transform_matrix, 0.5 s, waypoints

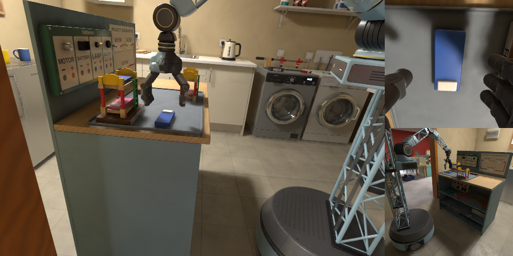R 741 428 912, 1 -1 -100, 93 37 0, 105, tips 0 -66 176, 30 63 178, 0 63 178, -30 62 178. Base. Camera 317 1088 1139, 38 -83 -40, -89 -44 8
matrix: -0.371 0.928 0.005 0.741 0.928 0.371 -0.012 0.428 -0.013 0.000 -1.000 0.912; gripper: 0.105; thumb: 0.000 -0.066 0.176; index: 0.030 0.063 0.178; middle: 0.000 0.063 0.178; ring: -0.030 0.062 0.178
base: 0.000 0.000 0.000

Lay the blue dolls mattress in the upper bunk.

matrix: -0.372 0.928 0.007 0.739 0.928 0.372 -0.004 0.433 -0.007 0.005 -1.000 0.905; ring: -0.030 0.063 0.178
